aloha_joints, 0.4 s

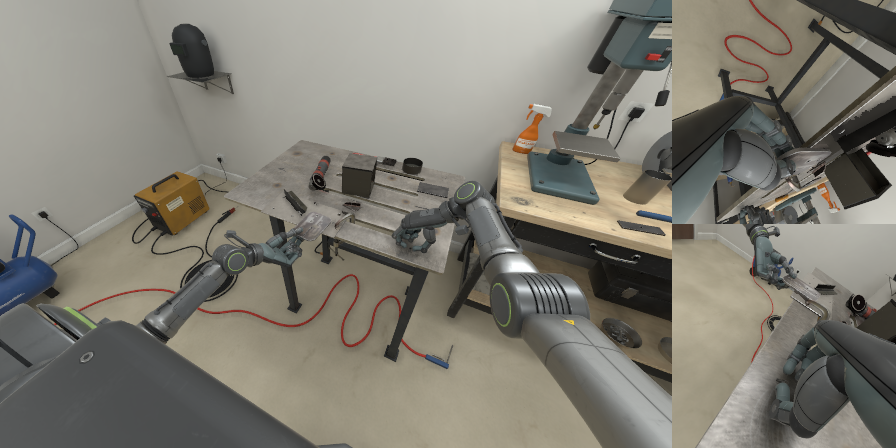R joints 66 -4 30 47 -85 -73, 732 75 896, -11 4 -99, -5 100 4, 6, tips 21 39 127, 21 74 129, 7 52 89, -12 48 79, -25 47 71. L joints -3 36 105 58 -37 156, 632 425 905, 91 -37 20, -19 8 98, 0, tips 18 -46 147, 27 -64 149, 11 -64 148, -12 -48 75, -25 -47 68. Torso joints 776. Head 26 42. Camera 130 40 1511, 66 33 -67, 44 -90 0
[-0.057, 0.637, 1.832, 1.019, -0.641, 2.730, 0.00, 0.018, -0.046, 0.147, 0.027, -0.064, 0.149, 0.011, -0.064, 0.148, -0.012, -0.048, 0.075, -0.025, -0.047, 0.068, 1.148, -0.074, 0.518, 0.820, -1.481, -1.270, 0.05, 0.021, 0.039, 0.127, 0.021, 0.074, 0.129, 0.007, 0.052, 0.089, -0.012, 0.048, 0.079, -0.025, 0.047, 0.071, 0.776, 0.459, 0.734]

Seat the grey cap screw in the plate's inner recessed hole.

[-0.057, 0.637, 1.834, 1.021, -0.638, 2.728, 0.00, 0.023, -0.085, 0.127, 0.023, -0.044, 0.140, 0.005, -0.047, 0.138, -0.012, -0.049, 0.070, -0.025, -0.048, 0.063, 1.134, -0.071, 0.550, 0.819, -1.497, -1.260, 0.07, 0.020, 0.037, 0.129, 0.021, 0.074, 0.129, 0.007, 0.052, 0.089, -0.012, 0.048, 0.079, -0.025, 0.046, 0.071, 0.776, 0.459, 0.734]
